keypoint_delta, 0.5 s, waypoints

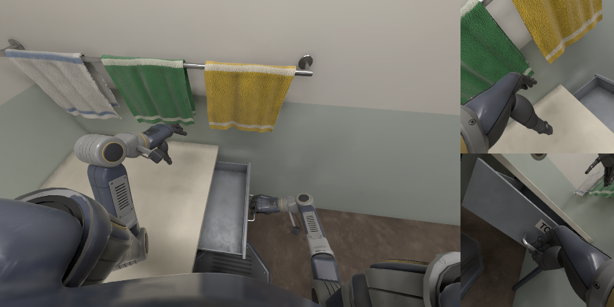R 115 765 204, -42 91 6, -90 -42 10, 0, tips 17 46 121, 27 52 125, 4 49 123, -13 52 122, -28 60 109. L -191 433 338, 16 96 21, -30 25 -92, 96, tips 15 12 123, 21 -105 124, 4 -106 125, -13 -107 122, -28 -104 102. Base. Head 9 54. Camera 1455, 0 81 58, 100 0 0

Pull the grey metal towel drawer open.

R551499493500501500500501500t501520490i492484492m500496498r501496498l500497499 L501500500t500500500i500500500m500500500r500500500l500500500 B500500500
